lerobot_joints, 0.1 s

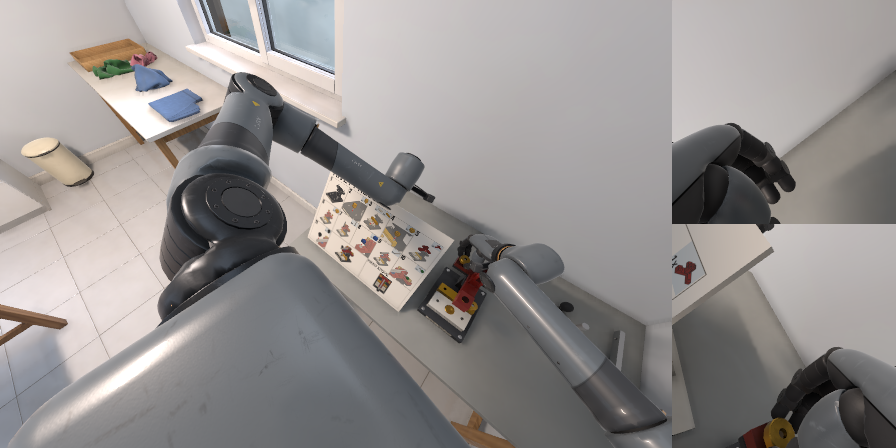R joints 48 32 -69 90 40 -46 27, 585 36 927, 0 0 -100, 70 71 0, 22, tips 17 28 123, 25 67 124, 6 66 123, -13 40 66. L joints 58 75 -89 111 31 -64 91, 576 321 975, -7 18 -98, -94 -34 1, 35, tips 16 -21 124, 26 -72 125, 6 -73 125, -13 -40 67. Torso joints 791. Base. Head 50 55. Camera 97 55 1534, 37 44 -82, 77 -64 0
{"right_j1.pos": 47.5, "right_j2.pos": 31.6, "right_j3.pos": -68.7, "right_j4.pos": 89.8, "right_j5.pos": 39.7, "right_j6.pos": -46.4, "right_j7.pos": 27.3, "right_grip.pos": 22, "right_thumb_x.pos": 16.7, "right_thumb_y.pos": 28.1, "right_thumb_z.pos": 123.3, "right_index_x.pos": 25.3, "right_index_y.pos": 66.5, "right_index_z.pos": 124.1, "right_middle_x.pos": 5.6, "right_middle_y.pos": 65.8, "right_middle_z.pos": 123.4, "right_ring_x.pos": -13.1, "right_ring_y.pos": 40.4, "right_ring_z.pos": 65.7, "left_j1.pos": 58.3, "left_j2.pos": 74.9, "left_j3.pos": -89.3, "left_j4.pos": 110.9, "left_j5.pos": 31.4, "left_j6.pos": -63.6, "left_j7.pos": 90.9, "left_grip.pos": 36, "left_thumb_x.pos": 16.5, "left_thumb_y.pos": -21.5, "left_thumb_z.pos": 123.6, "left_index_x.pos": 25.8, "left_index_y.pos": -72.4, "left_index_z.pos": 124.6, "left_middle_x.pos": 5.6, "left_middle_y.pos": -72.6, "left_middle_z.pos": 124.7, "left_ring_x.pos": -13.1, "left_ring_y.pos": -40.3, "left_ring_z.pos": 66.9, "t1.pos": 790.5, "forward.pos": 0.0, "left.pos": 0.0, "turn_left.pos": 0.0, "pan.pos": 50.3, "tilt.pos": 55.0}

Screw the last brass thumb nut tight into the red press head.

{"right_j1.pos": 47.0, "right_j2.pos": 31.1, "right_j3.pos": -68.3, "right_j4.pos": 89.8, "right_j5.pos": 37.8, "right_j6.pos": -47.4, "right_j7.pos": 29.7, "right_grip.pos": 4, "right_thumb_x.pos": 20.7, "right_thumb_y.pos": 63.1, "right_thumb_z.pos": 108.3, "right_index_x.pos": 24.3, "right_index_y.pos": 50.5, "right_index_z.pos": 119.1, "right_middle_x.pos": 5.6, "right_middle_y.pos": 51.8, "right_middle_z.pos": 117.4, "right_ring_x.pos": -13.1, "right_ring_y.pos": 40.4, "right_ring_z.pos": 62.7, "left_j1.pos": 58.3, "left_j2.pos": 74.9, "left_j3.pos": -89.3, "left_j4.pos": 110.8, "left_j5.pos": 31.5, "left_j6.pos": -63.5, "left_j7.pos": 90.8, "left_grip.pos": 36, "left_thumb_x.pos": 16.6, "left_thumb_y.pos": -21.6, "left_thumb_z.pos": 123.7, "left_index_x.pos": 26.2, "left_index_y.pos": -72.3, "left_index_z.pos": 124.6, "left_middle_x.pos": 5.6, "left_middle_y.pos": -72.9, "left_middle_z.pos": 125.0, "left_ring_x.pos": -13.1, "left_ring_y.pos": -40.3, "left_ring_z.pos": 67.0, "t1.pos": 790.5, "forward.pos": 0.0, "left.pos": 0.0, "turn_left.pos": 0.0, "pan.pos": 50.2, "tilt.pos": 55.0}
